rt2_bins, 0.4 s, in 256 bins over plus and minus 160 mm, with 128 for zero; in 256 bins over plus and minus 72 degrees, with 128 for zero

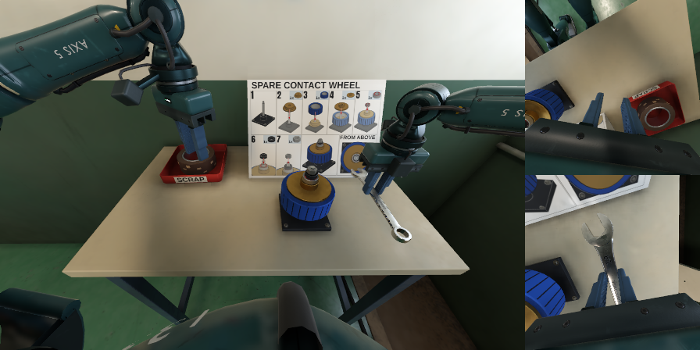R 467 -221 73, 0 0 -100, 12 -99 0, 20. L 405 195 188, -1 1 -100, 50 87 0, 32. Base. Head 8 40. Camera 114 12 384, 76 11 -64, 14 -99 0

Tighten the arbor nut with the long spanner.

0 103 156 189 127 128 135 255 128 128 128 128 128 128 180 128 128 128 128 128
